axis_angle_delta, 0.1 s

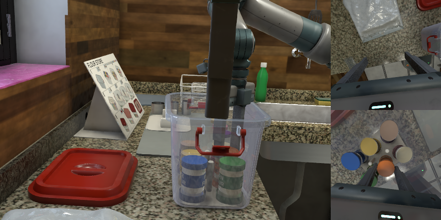R 444 149 101, 0 0 -100, -60 -80 0, 58. L 481 556 310, 0 0 -100, 0 -100 0, 128. Base. Camera 485 1005 392, 13 -96 -23, -99 -14 4

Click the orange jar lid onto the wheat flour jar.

right position: 0.0 0.0 -0.1; rotation: -0.82 0.53 0.20 0.1; gripper: 7.3
left position: 0.0 0.0 0.0
base: 0.0 0.0 0.0
